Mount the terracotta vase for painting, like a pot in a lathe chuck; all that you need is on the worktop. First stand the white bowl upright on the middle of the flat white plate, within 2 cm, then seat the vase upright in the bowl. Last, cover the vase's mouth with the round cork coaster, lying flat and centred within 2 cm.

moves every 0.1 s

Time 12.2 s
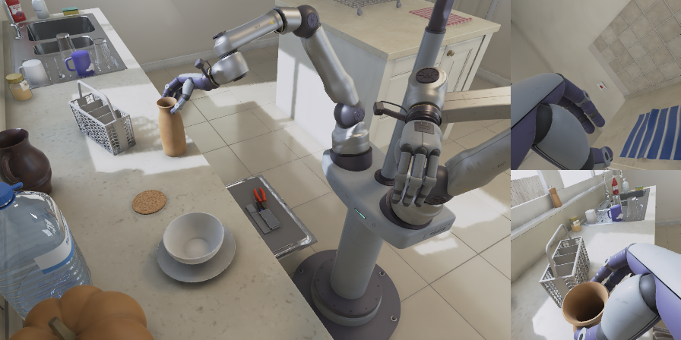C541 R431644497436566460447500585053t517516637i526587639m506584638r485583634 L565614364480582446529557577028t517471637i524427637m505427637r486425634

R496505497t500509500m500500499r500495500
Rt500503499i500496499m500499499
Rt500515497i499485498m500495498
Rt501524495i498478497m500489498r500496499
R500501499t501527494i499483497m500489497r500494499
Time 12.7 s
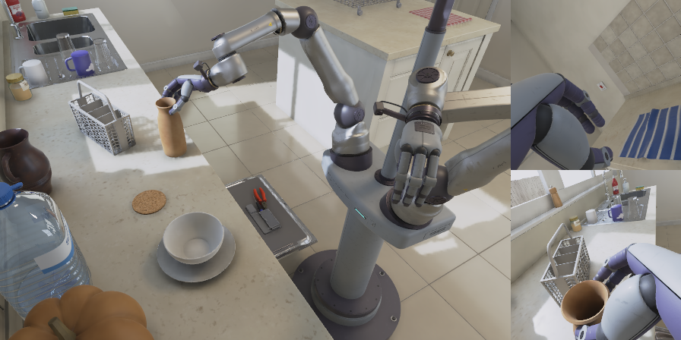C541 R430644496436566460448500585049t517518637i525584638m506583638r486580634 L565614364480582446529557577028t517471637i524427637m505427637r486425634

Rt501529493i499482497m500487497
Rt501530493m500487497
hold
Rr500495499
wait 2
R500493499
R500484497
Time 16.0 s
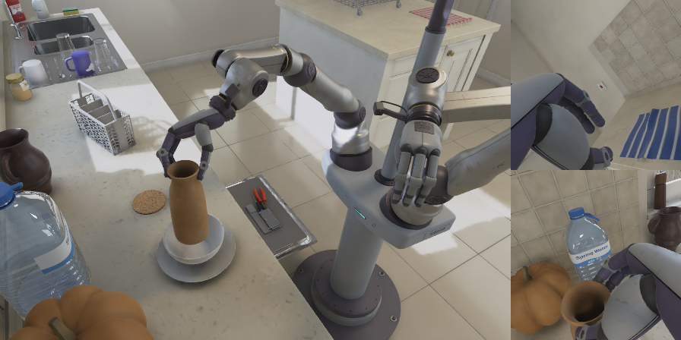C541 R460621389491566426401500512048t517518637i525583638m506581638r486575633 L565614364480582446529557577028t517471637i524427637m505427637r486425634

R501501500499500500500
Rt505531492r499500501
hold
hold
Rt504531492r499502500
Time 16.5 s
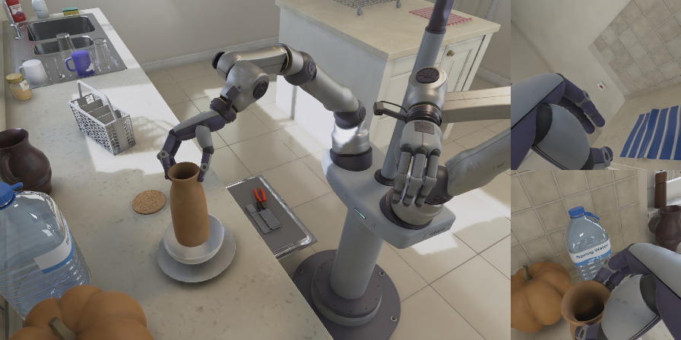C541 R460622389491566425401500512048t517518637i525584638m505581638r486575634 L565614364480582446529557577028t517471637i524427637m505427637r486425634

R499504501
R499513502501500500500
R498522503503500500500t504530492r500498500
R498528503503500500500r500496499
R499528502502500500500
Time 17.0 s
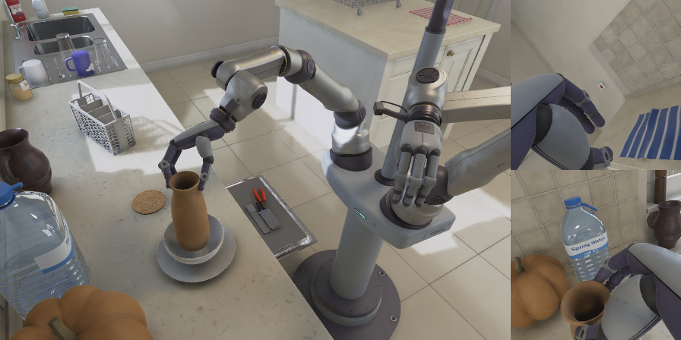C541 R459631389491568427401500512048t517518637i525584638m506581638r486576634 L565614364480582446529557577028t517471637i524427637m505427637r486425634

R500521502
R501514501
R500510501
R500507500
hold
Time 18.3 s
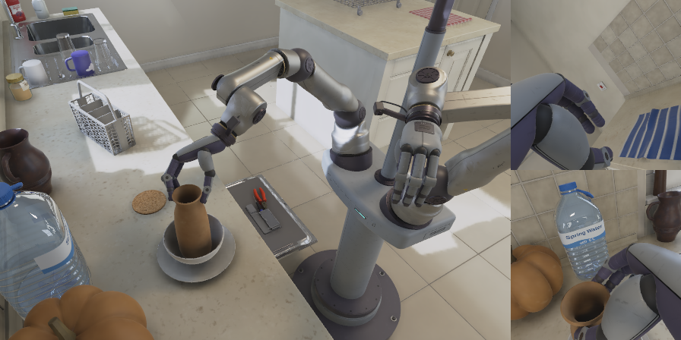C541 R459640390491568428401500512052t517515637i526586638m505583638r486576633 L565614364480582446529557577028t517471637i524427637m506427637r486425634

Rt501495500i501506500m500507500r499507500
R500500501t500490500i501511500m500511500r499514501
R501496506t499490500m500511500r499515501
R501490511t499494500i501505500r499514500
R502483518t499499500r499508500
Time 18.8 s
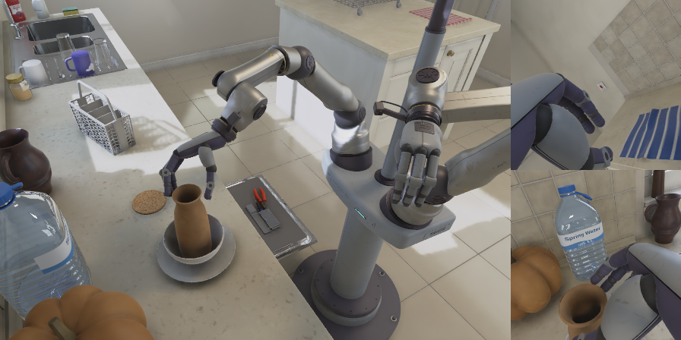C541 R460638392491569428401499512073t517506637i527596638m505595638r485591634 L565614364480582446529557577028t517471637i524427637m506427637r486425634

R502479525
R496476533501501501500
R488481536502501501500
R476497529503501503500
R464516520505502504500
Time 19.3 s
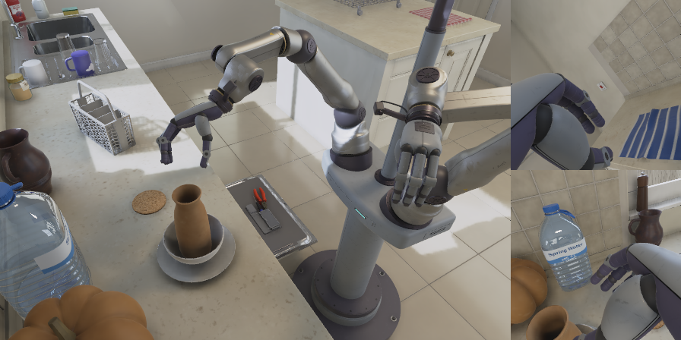C541 R455628409488571430401496514074t516506637i527597638m506597638r484597634 L566614364480582446529557577028t517471637i524427637m505427637r486425634

R460528512505503504500
R460529508505503505500
R461531505505502505500
R460532506505502505500
R461531507505503505500
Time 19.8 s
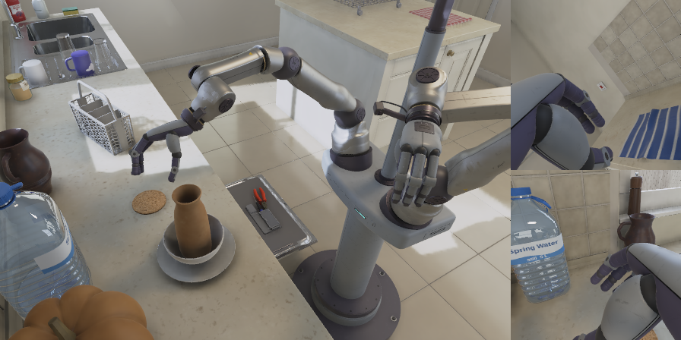C541 R433645415479576438402487517074t516506637i527597638m505597638r484597634 L565614364480582446529557577028t517471637i524427637m506427637r486425634

R461532506505503505500
R462534506504503505500
R466536505504503505500
R474535504504502504500
R482532502503502503500
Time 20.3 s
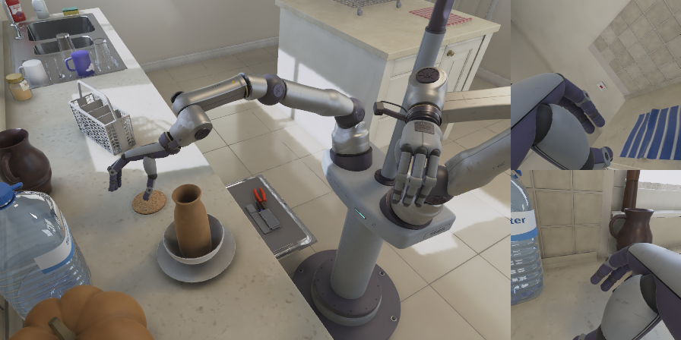C541 R414664419471579446404478519074t516506637i527596638m505597638r484597634 L565614364480582446529557577028t517471637i524427637m506427637r486425634

R490525501
R496517500
R499508501
R500503500501500501500
hold
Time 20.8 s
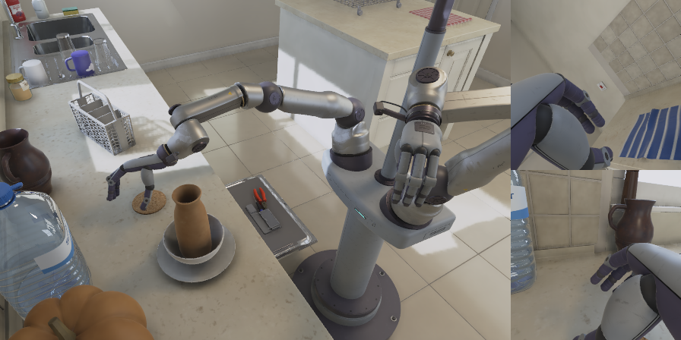C541 R411672419469579448405476520074t516506637i527596638m506597638r484597634 L565614364480582446529557577028t517471637i524427637m505427637r486425634

R501500499500500500500
R500500500
hold
Rt500502500i500498500m500497500r500497500
R500504500t500508500i499493500m500492500r501492500
R500508500t500512500i499489500m500488500r501488500
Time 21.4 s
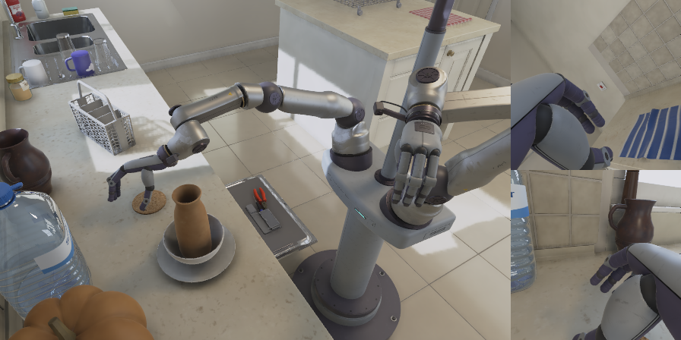C541 R411673419468579448405475520065t516510637i526592638m505592638r485592634 L565614364480582446529557577028t517471637i524427637m506427637r486425634

R500511499t500511500i499489500m500488500r501489500
R500511499t500508500i500495500m500494500r500495500
R499511500t500502500i500495500m500497500r500497500
R499510500t500502500
R500510500t500502499i500496499m500498499
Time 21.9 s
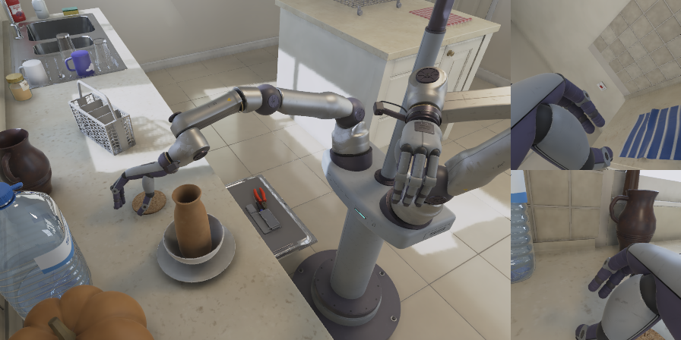C541 R411679419468579448405475520047t517519637i525582638m506583638r485583634 L565614364480582446529557577028t517471637i524427637m505427637r486425634

R500510500t500501500i500499500m500499500
R500510501t500501500
R502509502
R506506506
R509503511
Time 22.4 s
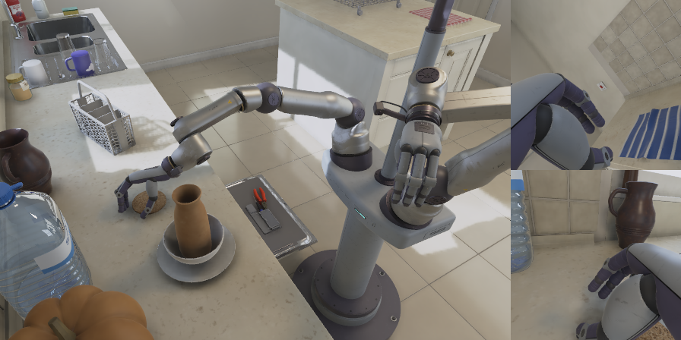C541 R413684421468579448405475520044t517521637i525582638m506582638r485583634 L565614364480582446529557577028t517471637i524427637m505427637r486425634

R515501518
R520500523
R523500526
R524500527
R524500528500501500500
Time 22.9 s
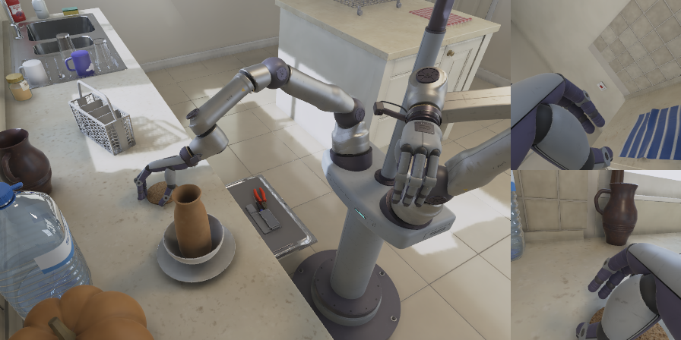C541 R423684432469579448405475520044t517521637i525582638m506582638r485583634 L565614364480582446529557577028t517471637i524427637m505427637r486425634

R523501528
R523501527
R523500527501500500500
R524500527
R523501527
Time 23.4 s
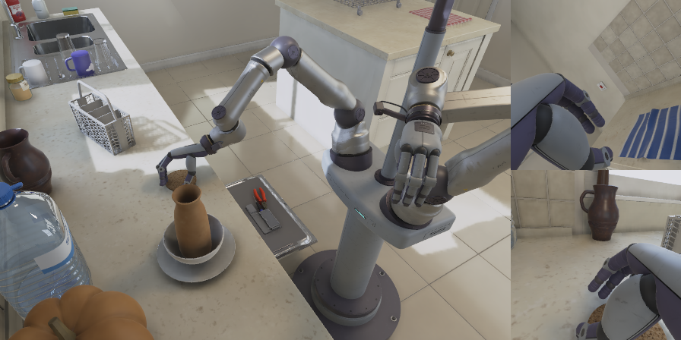C541 R438684448468579448405475520044t517521637i525582638m505582638r485583634 L565614364480582446529557577028t517471637i524427637m505427637r486425634

R523501527
R523501526
R522501525
R518501522500500500500
R514501517
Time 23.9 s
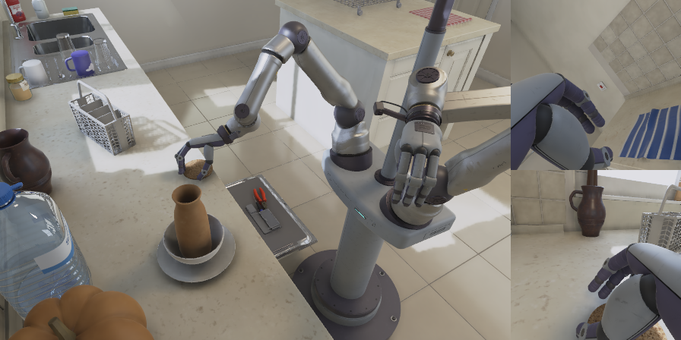C541 R449684461468579448405475520044t517521637i525582638m506582638r485583634 L565614364480582446529557577028t517471637i524427637m505427637r486425634

R511501513
R509501511
R508501509t499499500
R505500505
R502501502
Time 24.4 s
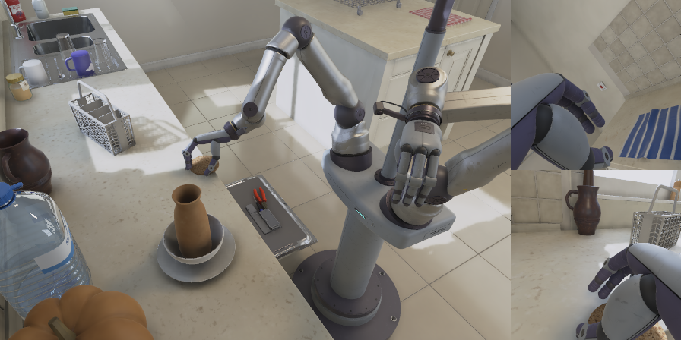C541 R453684466468579448405475520044t517521637i525582638m506582638r485583634 L565614364480582446529557577028t517471637i524427637m505427637r486425634

Rr500499499
hold
hold
R503500501
R505500503
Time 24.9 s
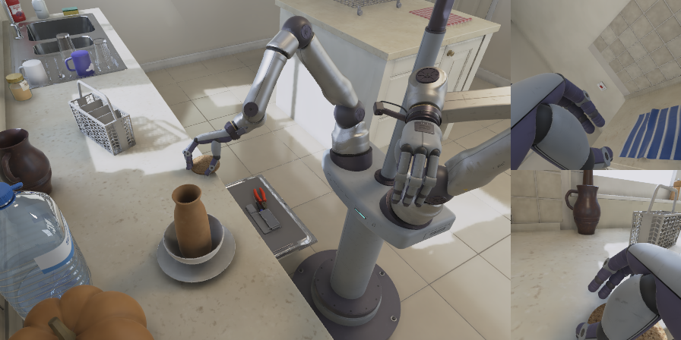C541 R454684466468579448405475520045t517521637i525582638m506582638r485583633 L565614364480582446529557577028t517471637i524427637m506427637r486425634

R504500502
Rr500499500
Rt498499500
Rr500498501
R500499500
R498491499499501500500
R496483498497502499500r500499500
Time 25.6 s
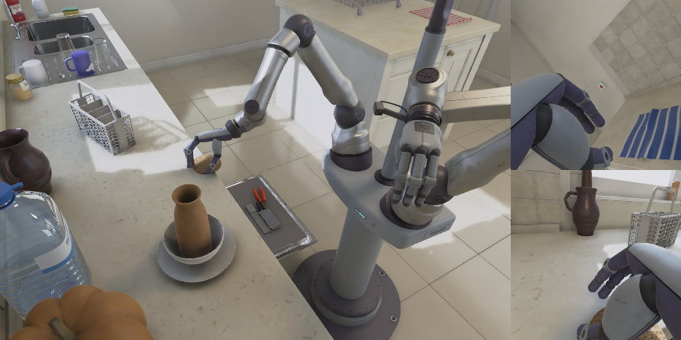C541 R454681466468579447405476522045t515520637i525582638m505582638r486581634 L565614364480582446529557577028t517471637i524427637m505427637r486425634

R498482500493505498500t501500500r500501500
R501485502488509497500
R505489503486511496500
R507492504485511496500
R508496505485511496500
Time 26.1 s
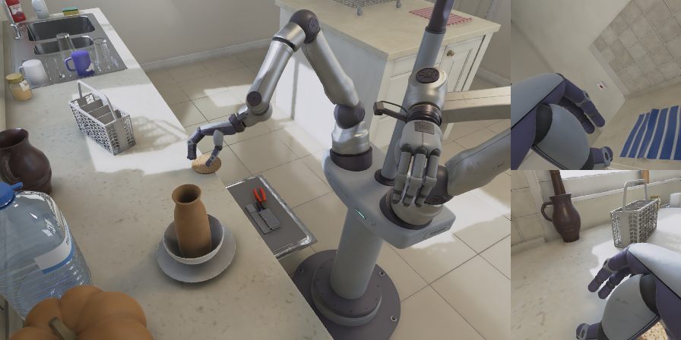C541 R456674467462567436410489542045t516520637i525582638m506582638r485582634 L565614364480582446529557577028t517471637i524427637m506427637r486425634

R509498506485511496500
R510500506485511496500
R511501506485512496500
R511501505486511496500
R511501505486511496500
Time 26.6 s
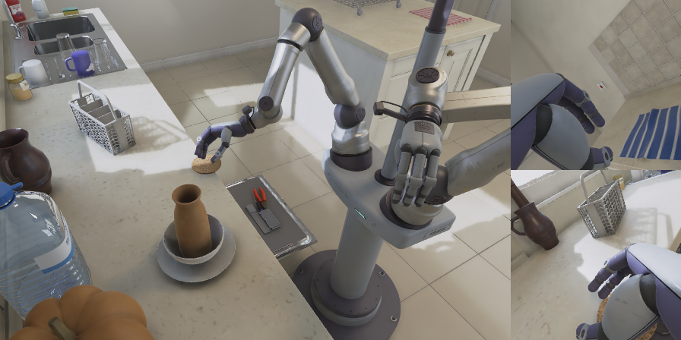C541 R461674470451551429421510561045t516520637i525582638m505582638r485582634 L565614364480582446529557577028t517471637i524427637m506427637r486425634

R511502506485511496500
R510502505485511496500
R510502505486511496500
R511502505486511496500
R511501505485511496500
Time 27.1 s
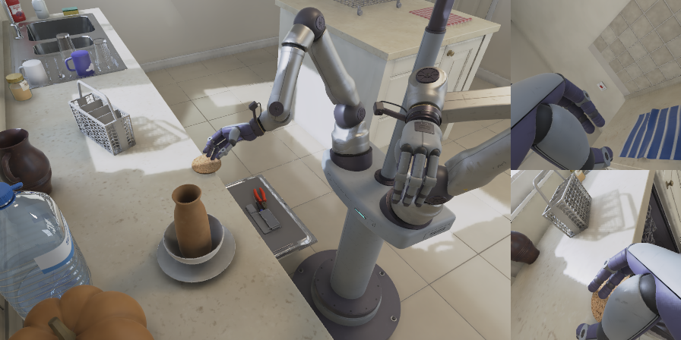C541 R467674473439534429437533570045t516520637i525582638m505582638r485582634 L565614364480582446529557577028t517471637i524427637m506427637r486425634

R511501504485511496500
R511502504485512496500
R511502504485512496500
R510501504486511496500
R510501504486511496500
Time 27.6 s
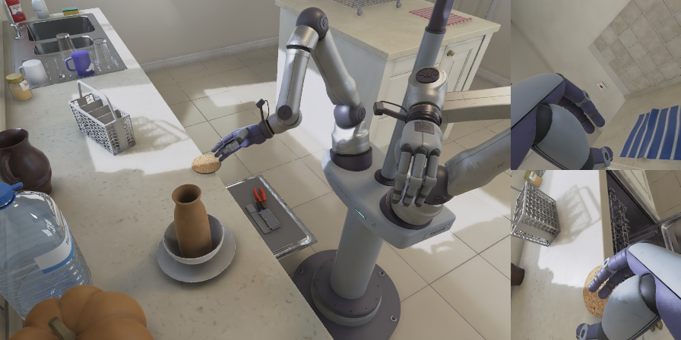C541 R472674475427521435454555570045t516520637i525582638m505582638r485582634 L565614364480582446529557577028t517471637i524427637m506427637r486425634

R511501504485511496500
R511501504485511496500
R510501504485511497500
R510502504486511496500
R510503504486511496500
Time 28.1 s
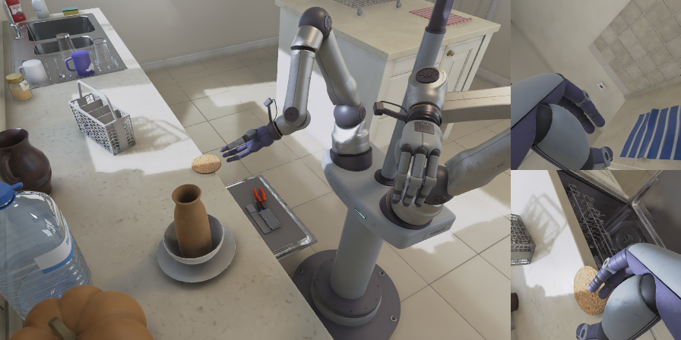C541 R477674478415510448473576559045t516520637i525582638m505582638r485582634 L565614364480582446529557577028t517471637i524427637m506427637r486425634

R510503504485511496500
R509505503485511496500
R508506502485511496500
R507508502485511496500
R506510502485511496500
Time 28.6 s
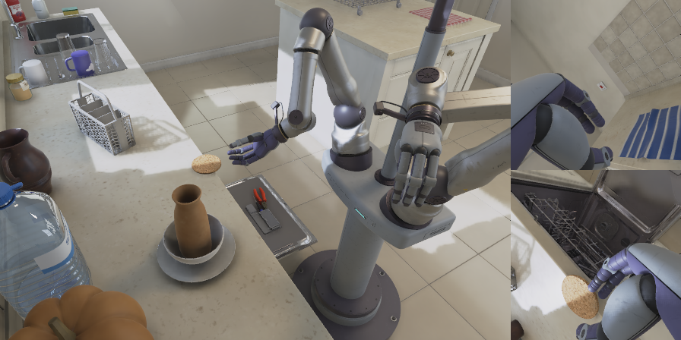C541 R482677480406504466489591539045t516520637i525582638m505582638r485582634 L565614364480582446529557577028t517471637i524427637m505427637r486425634

R503511500486511496500
R501511499486511496500
R500510498485511496500
R500511498486511496500
R499512498487510497500
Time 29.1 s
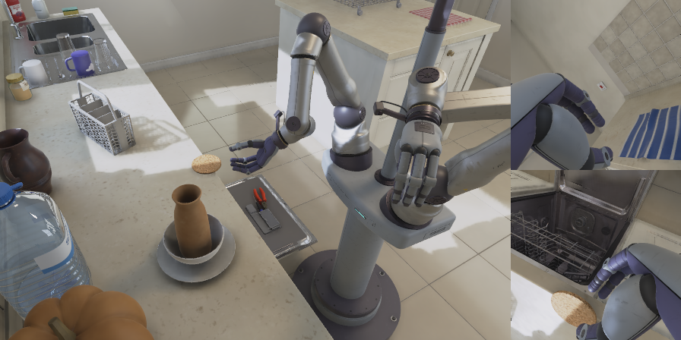C541 R482683480401504488502599511045t516520637i525582638m506582638r485582634 L565614364480582446529557577028t517471637i524427637m505427637r486425634

R498512498489508497500
R497514498492505498500
R497513499496503499500
R499508500
R500503500
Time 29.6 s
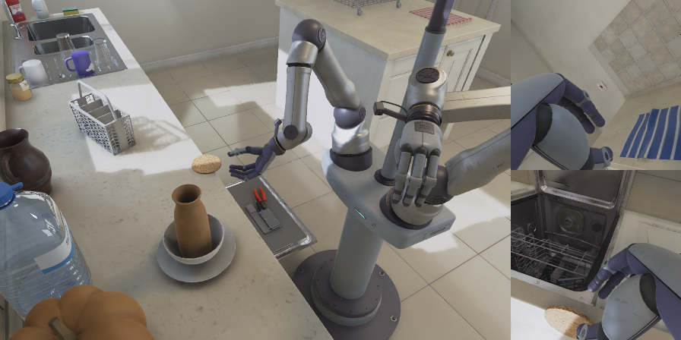C541 R481689480400505495505600500045t516520637i525582638m506582638r485582634 L565614364480582446529557577028t517471637i524427637m505427637r486425634

hold
hold
R493500497t500503500i500496500m500497500r500496500
R485500494t500505500i499494500m500494500r501494500
R481500493t500505500i499494500
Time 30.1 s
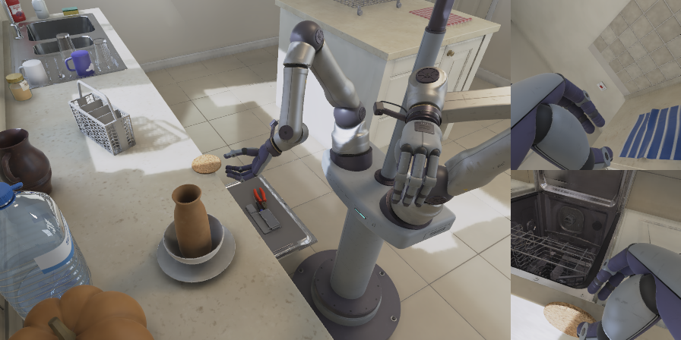C541 R477689478400505495505600501038t516523637i525577638m505578638r486578634 L565614364480582446529557577028t517471637i524427637m506427637r486425634

R481499494t500505500i499494500m500494500r501494500
R485499495t500505500i499494500m500494500r501494500
R489500497t500505500i499494500m500494500r501494500
R494500498t500505500i499494500m500494500r501494500
R498500499t500505500i499494500m500494500r501494500
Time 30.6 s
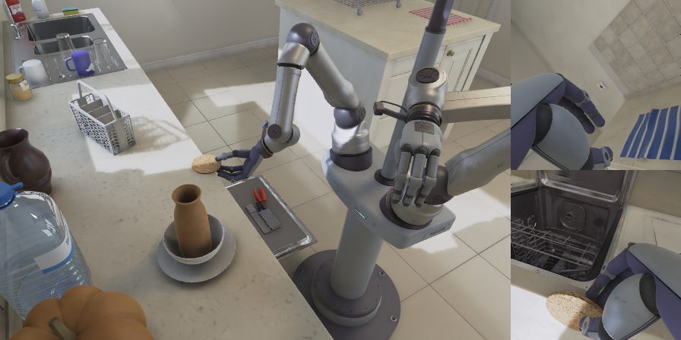C541 R471689477400505495505600501024t516529637i524569638m505570638r487570634 L565614364480582446529557577028t517471637i524427637m505427637r486425634

Rt500505500i499494500m500494500r501494500
Rt500505500i499493500m500494500r501494500
Rt500505500i499493500m500494500r501494500
Rt500505500i499493500m500494500r501494500
Rt500506500i499494500m500494500r501494500
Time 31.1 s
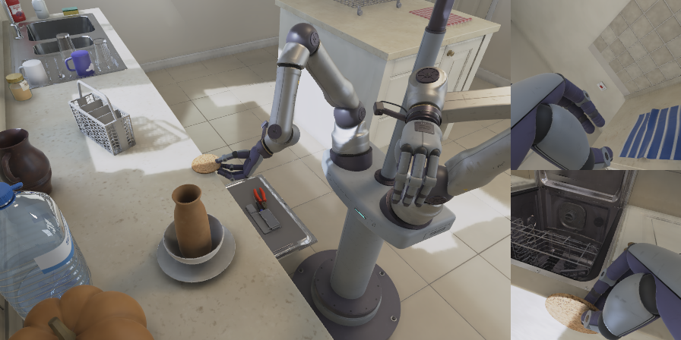C541 R471689477400505495505600501005t517537637i523559639m506560638r487560634 L565614364480582446529557577028t517471637i524427637m505427637r486425634

Rt500506500m500495500
Rt500503499i500496499m500499499r500495499
Rt501508497i499494497m500499498r500495499
R500498499t501512495i499491496m500497497
R500491497t501514495i499491496r500498500
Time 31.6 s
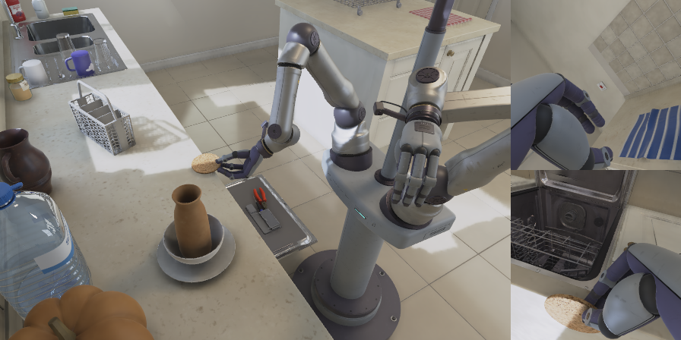C541 R471689477400505495505600501002t517539637i523557638m506558637r488553633 L565614364480582446529557577028t517471637i524427637m506427637r486425634

R501482493m500496499
R501469489500499500500
R501459486500497500500
R501453484500495500500m500496498
R501451482500493500500
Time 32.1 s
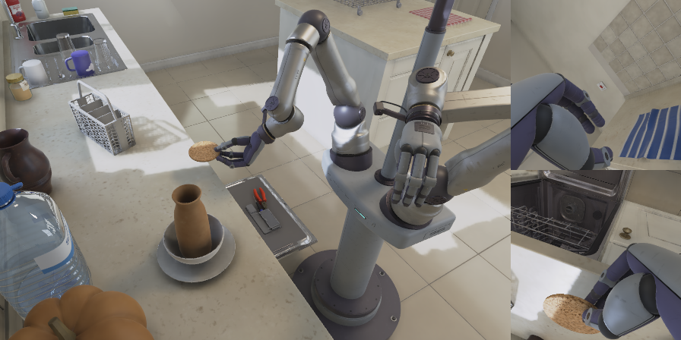C541 R471668469401505490505600501001t517540636i523557638m506558638r488553634 L565614364480582446529557577028t517471637i524427637m506427637r486425634

R501449483500493501500
R501450482499492501500
R501451480500492501500
R501453479500492501500
R502454473500491501500
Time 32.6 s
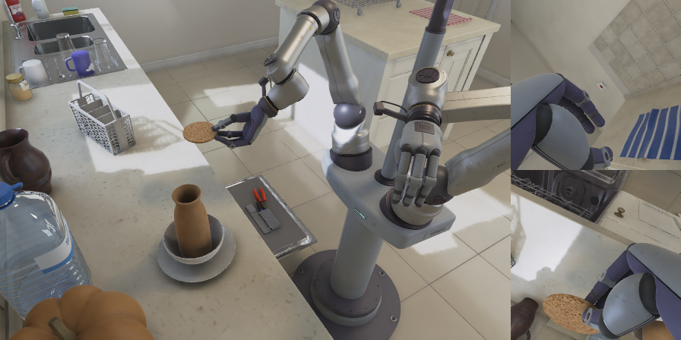C541 R472641457403504475504600500001t517540636i523557638m506558638r488553634 L565614364480582446529557577028t517471637i524427637m505427637r486425634

R504457469500492501500
R505463464500492502500
R506469459500491502500
R507478453500492501500
R508485451499492501500
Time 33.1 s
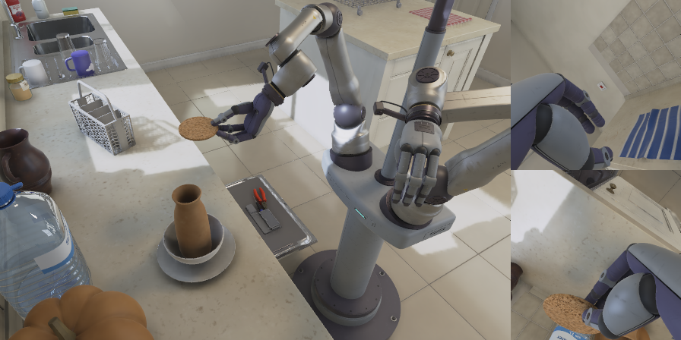C541 R474625437407503462502600501001t517540636i523557638m505558638r488553634 L565614364480582446529557577028t517471637i524427637m506427637r486425634

R508494448499492501500
R508500449500492502500
R506504448500492502500
R504506449499492501500
R499510454499493501500
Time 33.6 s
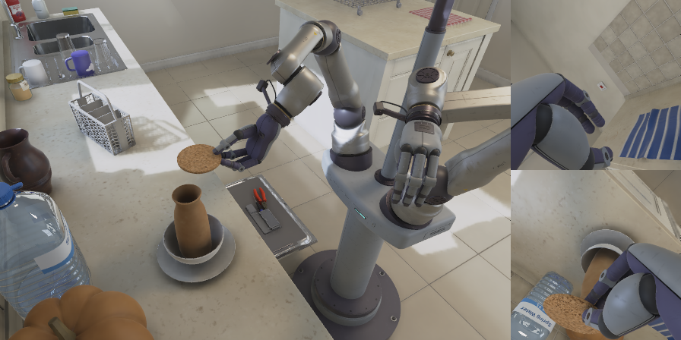C541 R477625408414501449501600501001t517540636i523557638m506558638r488553634 L565614364480582446529557577028t517471637i524427637m506427637r486425634

R495512463500495501500
R492512475
R491510487
R495505495
hold
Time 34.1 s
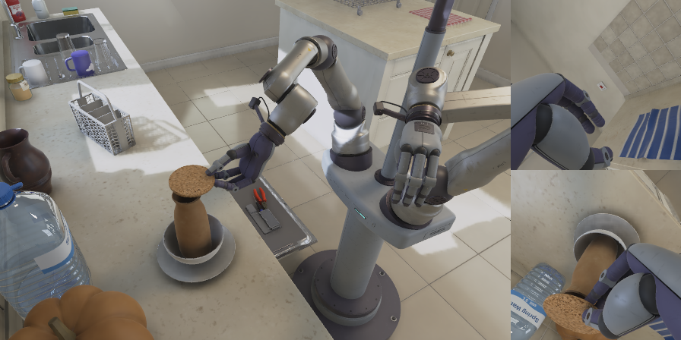C541 R474630396416500446500600501001t517540636i523557638m505558638r488553634 L565614364480582446529557577028t517471637i524427637m505427637r486425634

R500500501
hold
R499501500
R497504496499500498500
R495508494499500496500
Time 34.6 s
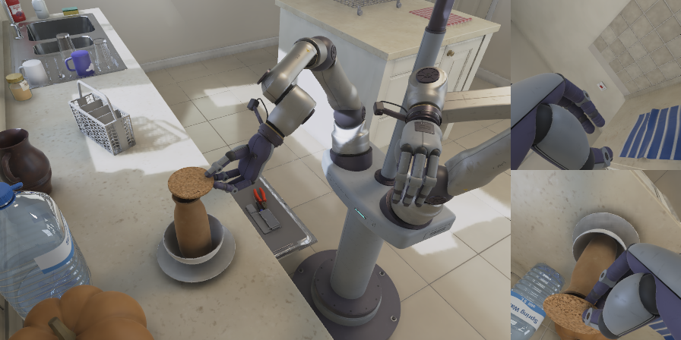C541 R473631395416501446502600500001t517540636i523557638m506558638r488553634 L565614364480582446529557577028t517471637i524427637m505427637r486425634

R495509495499500497500t502513496r500499499
R497508496499500498500
R499508498
R499506499
R499503500
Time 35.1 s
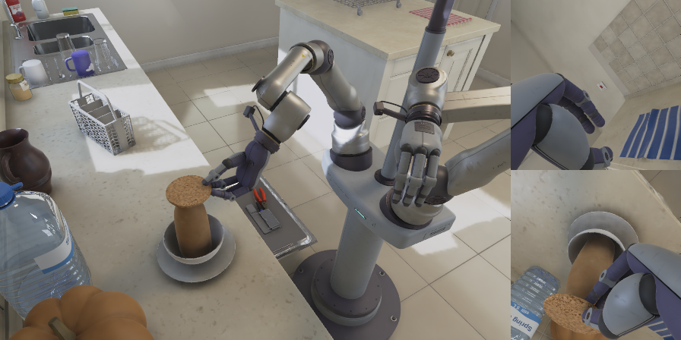C541 R472635393416503446504600499001t517539637i523557638m506558638r488552633 L565614364480582446529557577028t517471637i524427637m506427637r486425634

hold
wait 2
R500501500t501507498i500496498m500498499
Rt500499500i500499500m500499500
R500501500i500501500m500501500r500501500
Rt500498500i500501500m500502500r500502500
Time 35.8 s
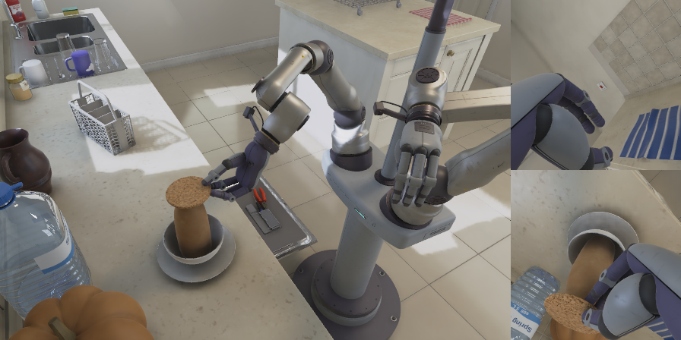C541 R472636393416503446504600499004t517538637i523558639m506558638r488552633 L565614364480582446529557577028t517471637i524427637m505427637r486425634

Rt500499500i500503500m500503500r500503500
Rt500498500i500503500m500503500r500504500
Rt500492500i501514501m500510500r499514501
R501500501t500487500i502517501m500515500r498519501
R506500504t500489500i501514500m500512500r499515500
